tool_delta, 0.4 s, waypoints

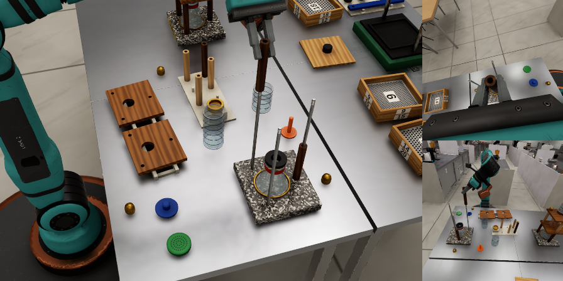R 108 592 769, 19 71 -68, -96 0 -27, 18. Base. Camera 1008, 0 75 67, 100 0 0

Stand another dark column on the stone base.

R391500609500500500490
